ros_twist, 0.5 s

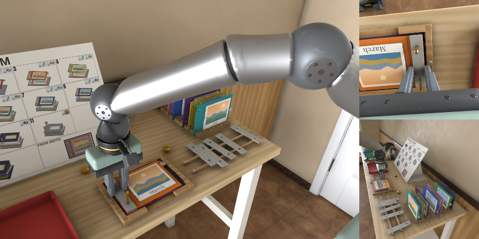R 512 472 29, 0 0 -100, 1 100 0, 21. Camera 51 685 536, 65 -54 -53, -61 -79 6

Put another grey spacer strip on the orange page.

twist: {linear: {x: 0.000, y: 0.000, z: 0.001}, angular: {x: 0.00, y: 0.00, z: 0.00}}
gripper: {position: 0.036}
